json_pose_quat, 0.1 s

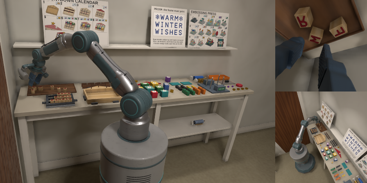R 544 613 59, 30 38 -88, -78 62 0, 31. Base. Camera -867 211 609, 90 -21 -38, -19 -98 9
{"arm": {"position": [0.544, 0.613, 0.059], "rotation": [0.224, -0.420, 0.873, 0.107], "gripper": 0.031}, "base": [0.000, 0.000, 0.000]}

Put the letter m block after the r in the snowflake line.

{"arm": {"position": [0.549, 0.618, 0.058], "rotation": [0.233, -0.408, 0.876, 0.106]}}
